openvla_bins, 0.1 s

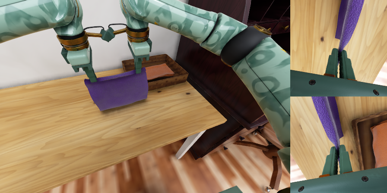R -30 -112 426, -5 61 79, -30 -77 57, 6. L -195 -71 389, -4 61 79, 30 76 -57, 6. Base. Head -14 46. Camera 1238, 0 -70 -72

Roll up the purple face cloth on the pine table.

131 140 129 126 129 127 16 131 140 129 126 129 127 16 128 128 128 128 128
